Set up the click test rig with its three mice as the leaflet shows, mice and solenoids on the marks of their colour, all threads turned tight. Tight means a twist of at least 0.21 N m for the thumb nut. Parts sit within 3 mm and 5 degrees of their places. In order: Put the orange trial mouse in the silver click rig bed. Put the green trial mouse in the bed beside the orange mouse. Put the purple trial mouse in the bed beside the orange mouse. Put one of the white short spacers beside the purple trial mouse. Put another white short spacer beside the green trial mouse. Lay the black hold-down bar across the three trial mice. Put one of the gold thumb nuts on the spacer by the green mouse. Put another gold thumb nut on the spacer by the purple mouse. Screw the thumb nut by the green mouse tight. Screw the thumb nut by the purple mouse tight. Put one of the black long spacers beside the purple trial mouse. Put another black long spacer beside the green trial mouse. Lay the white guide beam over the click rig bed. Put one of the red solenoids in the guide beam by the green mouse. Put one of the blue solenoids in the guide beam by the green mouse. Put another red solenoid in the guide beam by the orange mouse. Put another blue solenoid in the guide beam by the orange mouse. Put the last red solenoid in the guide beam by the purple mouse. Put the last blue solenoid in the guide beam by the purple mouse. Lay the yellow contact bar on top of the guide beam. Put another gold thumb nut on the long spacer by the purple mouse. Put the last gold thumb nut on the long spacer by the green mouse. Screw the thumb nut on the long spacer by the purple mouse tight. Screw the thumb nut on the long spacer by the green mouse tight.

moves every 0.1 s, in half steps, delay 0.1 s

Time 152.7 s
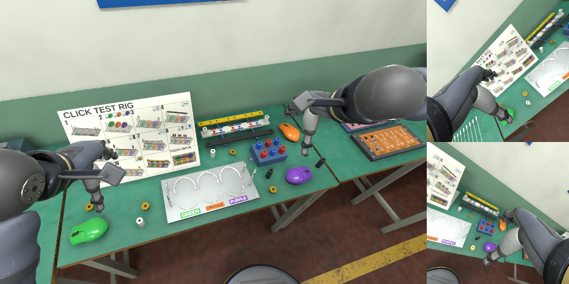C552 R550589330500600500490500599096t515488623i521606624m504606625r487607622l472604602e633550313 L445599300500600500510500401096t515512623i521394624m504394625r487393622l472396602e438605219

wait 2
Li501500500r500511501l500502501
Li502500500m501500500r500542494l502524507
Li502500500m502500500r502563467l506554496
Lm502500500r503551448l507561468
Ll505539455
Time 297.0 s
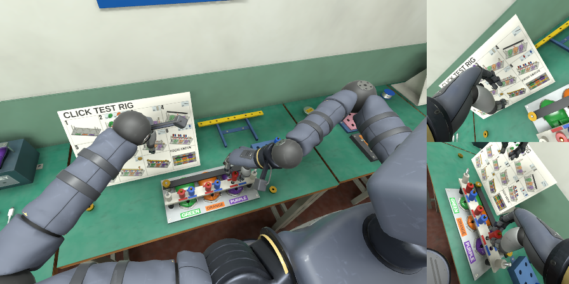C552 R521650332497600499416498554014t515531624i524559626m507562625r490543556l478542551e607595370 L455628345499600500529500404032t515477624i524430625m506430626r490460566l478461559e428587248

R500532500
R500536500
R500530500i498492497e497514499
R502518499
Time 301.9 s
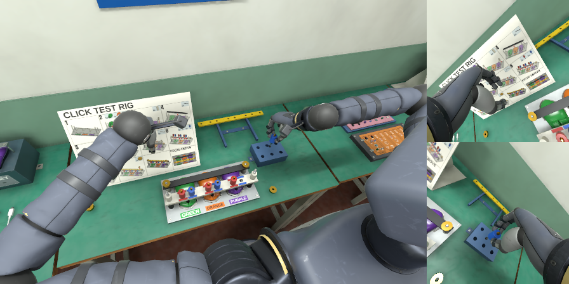C552 R557642367500600500454500589014t514531625i524560626m506560625r490542556l478542551e647591365 L455628345499600500529501404032t515477624i524430625m506430626r490460566l478461559e428588248

R433456420
R431462420
R430476418
R436498426
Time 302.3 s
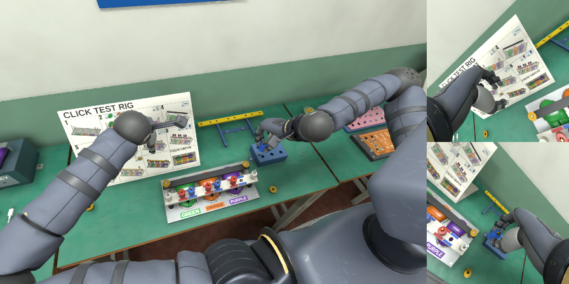C552 R540632347499600501454499589014t514531625i524561626m506560625r490542556l478542551e617581369 L455629345499600500529500404032t515477624i524430625m506430626r490460566l478461559e428587248

R448522439
R465550458e427518492
R479568475501500502500e450530496
R491562489e472532499
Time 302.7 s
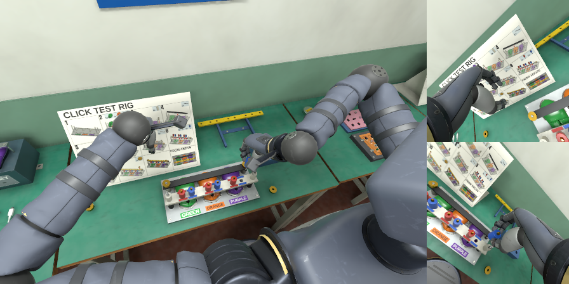C552 R530637336499600501455499589014t514531625i524561626m506560625r490542556l478542551e602582368 L455628345499600500529500404032t515477624i524430625m506430626r490460566l478461559e428587248

R498544496e490528503
R500522500e499512503
Rt501509498i499493498m500497499r500501500
hold
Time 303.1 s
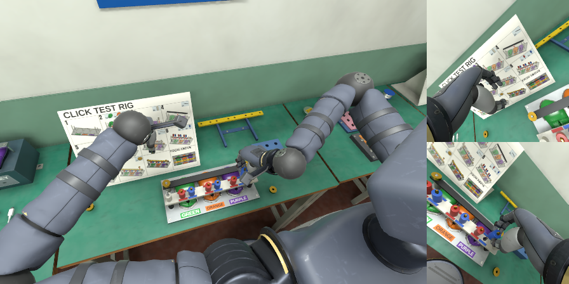C552 R529647335498600501454498589014t514531625i524561626m506560625r490542556l478542551e599587368 L455629345499600500529500404032t515477624i524430625m506430626r490460566l478461559e428587248

hold
R500500500i498493498
R500502500498500501500
R500506500
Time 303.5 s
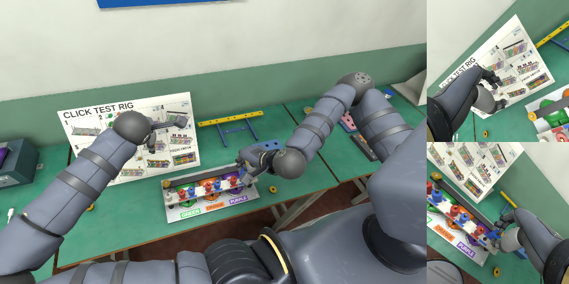C552 R529647335498600501454498589015t514530625i524560626m506560625r490543556l478542551e599587368 L455628345499600500529500404032t515477624i524430625m506430626r490460566l478461559e428587248

R500508500
R502510499
R502510499
hold
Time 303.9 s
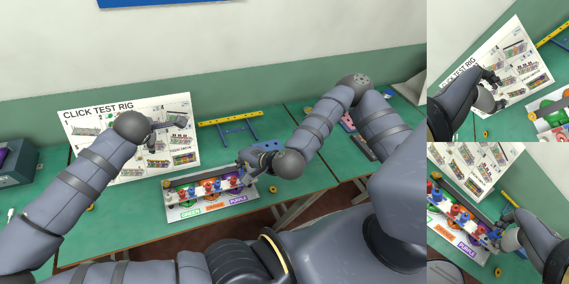C552 R529649335498600500454499589015t514530625i524560626m506560625r490543556l478542551e599588368 L455628345499600500529500404032t515477624i524430625m506430626r490460566l478461559e428587248

R500502500
hold
hold
R500516500t502511497
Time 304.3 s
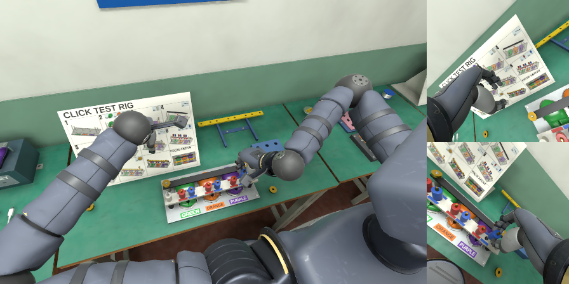C552 R529650335498600500454499589015t514530625i524560626m506560625r490543556l478542551e599589368 L455628345499600500529500404032t515477624i524430625m506430626r490460566l478461559e428587248

R500532500t502512497i498492498
R500536500t502513496i498491497m500496499
R500530500
R502518499
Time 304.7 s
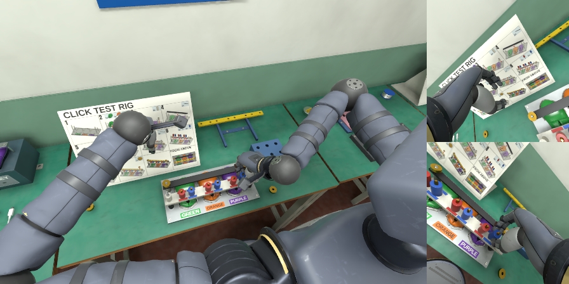C552 R529657335498600500454499589014t514531624i523560626m506560625r490543556l478542551e598594368 L455628345499600500529500404032t515477624i524430625m506430626r490460566l478461559e428587248

R502506499m500496498
hold
hold
Rt501507498i499496498m500498499
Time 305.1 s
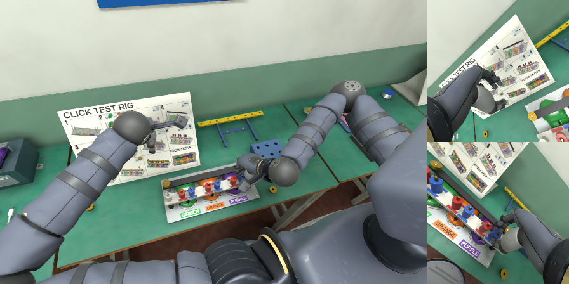C552 R529658335498600500454499589014t514531624i523560626m506559625r490543556l478542551e598594368 L455628345499600500529500404032t515477624i524430625m506430626r490460566l478461559e428587248

R500494500t500501500i500501500m500500501 L501496502
R500476500t500499500i500502500m500502500 L503474505
R502458504t500497500i500502500m500503500e509470500 L506450515
R507454521500502500500t500496500i500503500m500504500e523466501 L516438541
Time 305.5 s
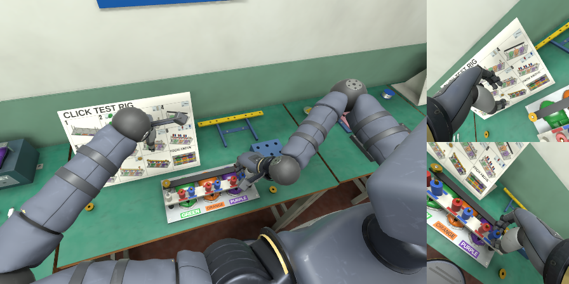C552 R529653335498600500454499589018t514529625i523563626m506562625r490543556l478542551e599591368 L455623347500600500529501404032t515477624i524430625m506430626r490460566l478461559e429585250

R511458544t501495500i500507500m500507500r500499502l500499501 L529436569
R516462575498504501500t501497500i500506500r500500504l500499503 L537448592e525424591
R522464598498504501500t501499500i500503500r500499504 L542462605
R524466610500504500500t500498500i500502500m500503500l501499505 L544474608500500500500
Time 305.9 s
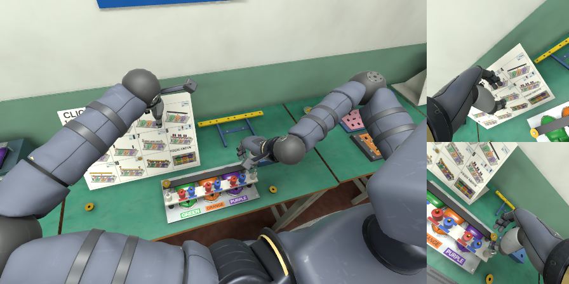C552 R532645349498600500457499590029t515525625i523569626m506568625r490542559l478541554e613586370 L462612365499600500529500404032t515477624i524430625m506430626r490460566l478461559e434570269

R525468612502504499500t500499500r500497504e581486499 L545482610
R524470615500506500500r500498504l500500503e572486494 L540488610
R524470615500506500500r500499505l500500502 L540488610
R525472616500504500500r500500502 L543488611e564486599
